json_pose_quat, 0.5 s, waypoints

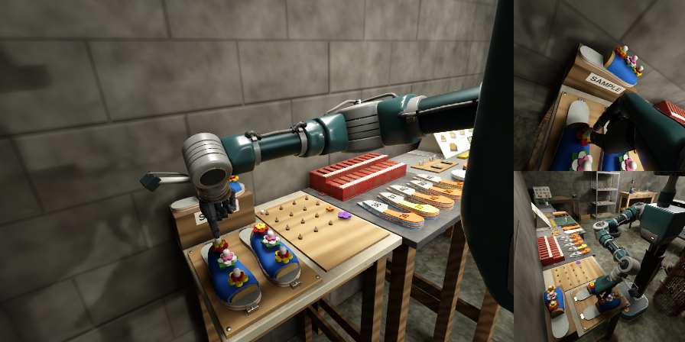R 522 199 125, 0 0 -100, 96 -27 0, 0, tips 15 38 125, 16 55 126, 7 44 75, -10 40 66, -21 39 60. Base. Camera 39 289 419, 87 -38 -32, -42 -90 -10
{"arm": {"position": [0.522, 0.199, 0.125], "rotation": [0.001, 0.797, 0.603, -0.001], "gripper": 0.000, "thumb": [0.015, 0.038, 0.125], "index": [0.016, 0.055, 0.126], "middle": [0.007, 0.044, 0.075], "ring": [-0.010, 0.040, 0.066], "little": [-0.021, 0.039, 0.060]}, "base": [0.000, 0.000, 0.000]}

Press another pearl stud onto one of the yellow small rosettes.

{"arm": {"position": [0.522, 0.198, 0.113], "thumb": [0.019, 0.071, 0.109], "index": [0.023, 0.021, 0.109], "middle": [0.007, 0.044, 0.072], "ring": [-0.010, 0.040, 0.063], "little": [-0.021, 0.039, 0.057]}}
